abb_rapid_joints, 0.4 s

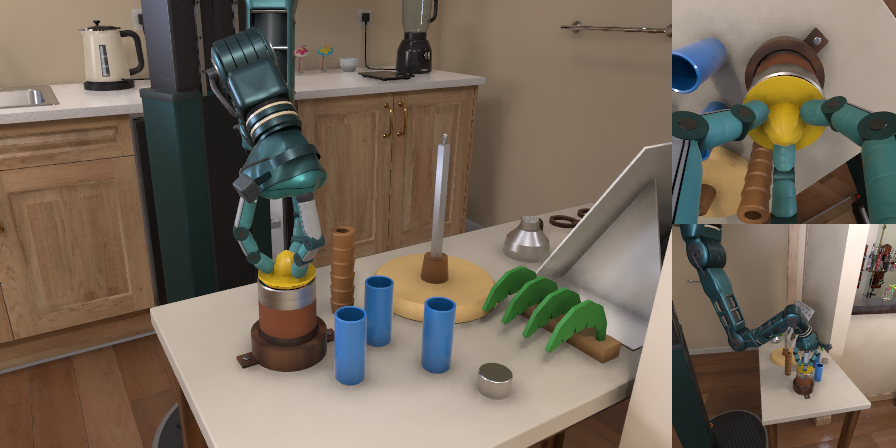R joints 51 12 115 25 -94 149, 360 -276 910, 0 0 -100, -98 18 0, 29, tips 0 -22 152, 20 12 152, -19 11 152. Torso joints 701. Base. Camera 795 -721 1202, -58 73 -37, 78 63 0
MoveAbsJ [51.4,12.3,115.1,25.1,-94.3,148.5], vmax, fine, tool0;
g_MoveTo 28.7;
Set_thumb [0.0,-22.5,152.5];
Set_index [20.1,11.6,152.0];
Set_middle [-19.2,11.1,152.2];
Set_torso [701.3];
Set_base [0.0,0.0,0.0];

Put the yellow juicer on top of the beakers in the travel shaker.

MoveAbsJ [51.4,11.5,113.9,25.1,-92.4,147.7], vmax, fine, tool0;
g_MoveTo 13.6;
Set_thumb [0.0,-14.0,149.3];
Set_index [10.2,5.9,147.4];
Set_middle [-9.1,5.3,147.5];
